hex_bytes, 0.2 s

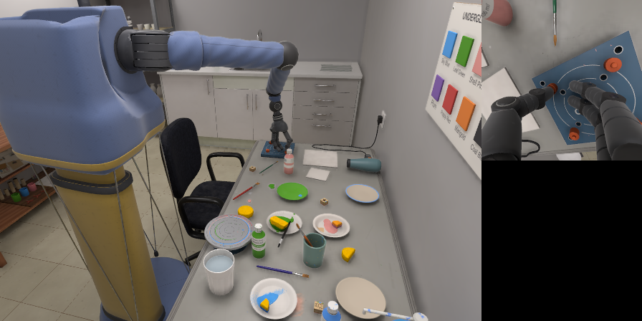R 227 833 1657, 17 97 -17, -70 24 68, 26, tips 0 -26 175, 15 23 178, -15 23 178. Base. Camera 1605, -2 48 88, 100 4 0

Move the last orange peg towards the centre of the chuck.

7FB7FC7EE800800800C6E8007B1812800857809800851808800800800
